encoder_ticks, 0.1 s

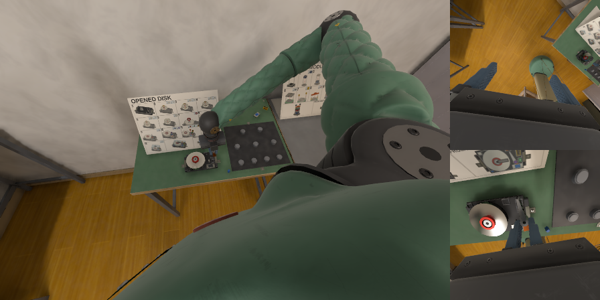R joints 86 52 -123 131 -118 65 103, 500 -205 93, 0 0 -100, -29 -96 0, 16. L joints 160 78 -133 118 113 -106 38, 549 500 641, 0 0 -100, 0 -100 0, 110. Torso joints 871. Base. Head -32 58. Camera 120 -33 770, 45 -28 -85, -52 -85 1
3025,2639,649,3535,708,2789,3218,16,3863,2931,531,3389,3333,840,2484,110,871,0,0,2048,1689,2705

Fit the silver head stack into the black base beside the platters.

3015,2601,648,3539,695,2795,3183,0,3864,2931,531,3390,3334,840,2485,110,870,0,0,2048,1691,2704
